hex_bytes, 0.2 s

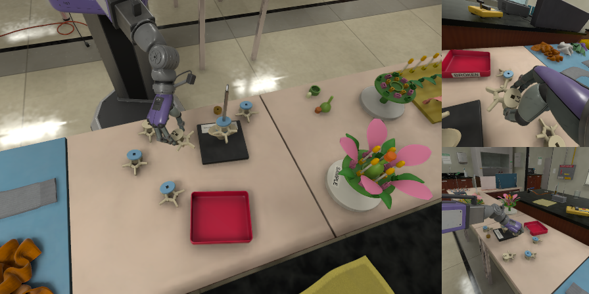R -104 662 432, 36 91 -20, -50 0 -86, 40, tips 15 16 122, 24 71 123, 6 71 123, -8 29 64, -17 31 57. Base. Camera 1551, 5 86 51, 100 -6 0

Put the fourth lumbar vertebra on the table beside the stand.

7158309BD8927F86A9BB5800800800800800800800800800800800800800800800800800800
